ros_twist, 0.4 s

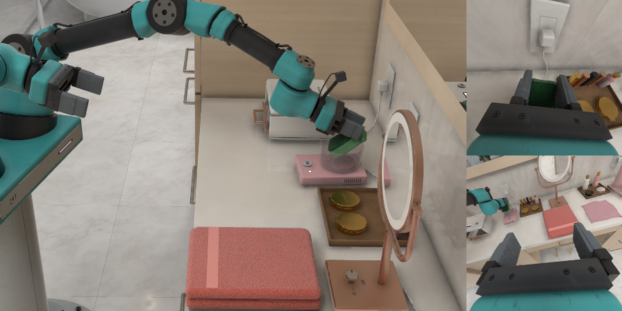R 455 -294 350, 95 13 -27, 14 -99 -1, 94. L 962 142 142, 94 4 -33, 5 -100 1, 41. Camera 1026 -1407 917, -21 84 -50, 97 25 2

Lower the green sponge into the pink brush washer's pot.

right_twist: {linear: {x: 0.000, y: 0.000, z: 0.000}, angular: {x: 0.00, y: 0.00, z: 0.00}}
right_gripper: {position: 0.094}
left_twist: {linear: {x: -0.003, y: -0.001, z: -0.035}, angular: {x: -0.01, y: 0.00, z: -0.01}}
left_gripper: {position: 0.038}
